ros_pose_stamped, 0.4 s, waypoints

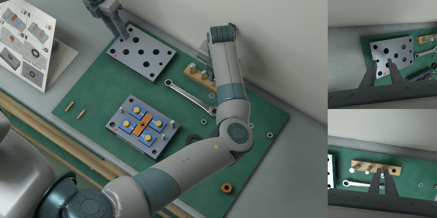R 726 -177 69, 0 0 -100, -1 -100 0, 13. L 687 181 80, -1 -42 -91, 0 -91 42, 35. Base. Camera -10 -527 1658, 32 25 -92, 57 -82 -3
right_pose: {position: {x: 0.7256, y: -0.1774, z: 0.0687}, orientation: {x: 1.000, y: -0.004, z: 0.000, w: 0.001}}
right_gripper: {position: 0.0125}
left_pose: {position: {x: 0.6866, y: 0.1808, z: 0.0796}, orientation: {x: 0.977, y: -0.001, z: -0.003, w: 0.215}}
left_gripper: {position: 0.0353}
base: {forward: 0.0000, left: 0.0000, turn_left: 0.000}

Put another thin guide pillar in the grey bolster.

right_pose: {position: {x: 0.7063, y: -0.1751, z: 0.1329}, orientation: {x: 1.000, y: -0.004, z: 0.001, w: 0.001}}
right_gripper: {position: 0.0065}
left_pose: {position: {x: 0.6865, y: 0.1806, z: 0.0796}, orientation: {x: 0.977, y: -0.001, z: -0.003, w: 0.215}}
base: {forward: 0.0002, left: 0.0000, turn_left: 0.000}
